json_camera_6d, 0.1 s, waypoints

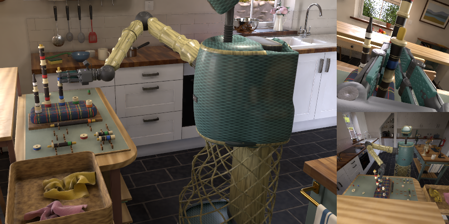R -544 -179 1857, -94 12 -32, -34 -34 87, 19. Base. Camera 741, 1 -93 -36
{"arm": {"position": [-0.544, -0.179, 1.857], "rotation": [0.008, -0.932, -0.363, -0.343, -0.343, 0.874], "gripper": 0.019}, "base": [0.000, 0.000, 0.000]}

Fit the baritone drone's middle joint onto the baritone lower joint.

{"arm": {"position": [-0.544, -0.180, 1.856], "rotation": [0.000, -0.930, -0.368, -0.344, -0.346, 0.873], "gripper": 0.000}, "base": [0.000, 0.000, 0.000]}
